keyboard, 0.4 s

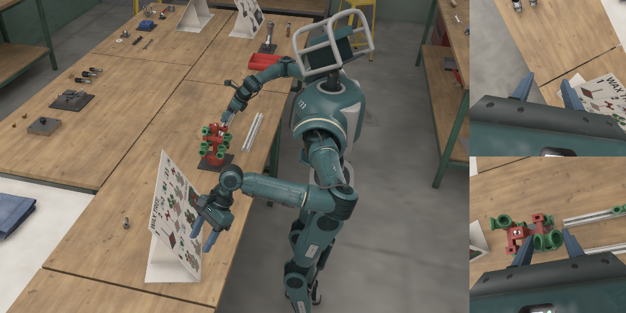R -30 1062 1728, -54 83 13, 25 1 97, 55. L -86 948 875, -41 86 -30, -60 0 80, 54. Base. Camera 1283, 1 60 80, 100 -1 0

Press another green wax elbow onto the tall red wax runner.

R> a1 s15 x10
